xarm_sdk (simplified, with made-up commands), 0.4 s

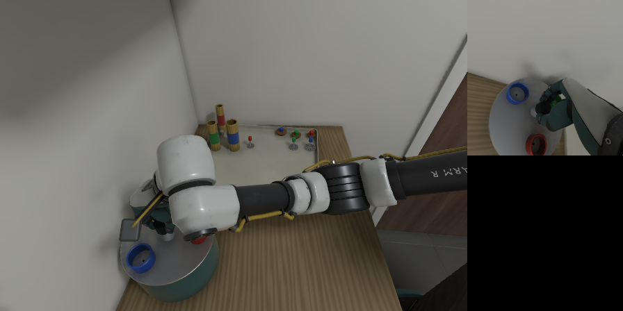R 515 -607 909, 1 1 -100, 46 -89 0, 24, tips 16 28 124, 24 66 125, 6 66 125, -9 40 60, -21 40 55. Base. Camera 520 -284 1325, -39 -63 -67, -80 59 -9
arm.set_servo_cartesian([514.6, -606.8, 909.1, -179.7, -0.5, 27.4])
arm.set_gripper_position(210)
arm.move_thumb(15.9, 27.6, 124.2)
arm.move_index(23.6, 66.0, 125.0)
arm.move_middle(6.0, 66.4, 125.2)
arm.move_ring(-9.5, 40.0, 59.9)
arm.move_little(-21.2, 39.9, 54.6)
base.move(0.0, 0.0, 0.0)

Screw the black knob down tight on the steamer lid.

arm.set_servo_cartesian([514.2, -606.2, 909.6, -180.3, 0.1, -21.3])
arm.set_gripper_position(81)
arm.move_thumb(16.3, 46.0, 118.2)
arm.move_index(22.0, 56.7, 122.5)
arm.move_middle(5.9, 56.6, 122.0)
arm.move_ring(-9.5, 41.0, 56.9)
arm.move_little(-21.2, 40.9, 52.6)
base.move(0.1, 0.1, 0.0)
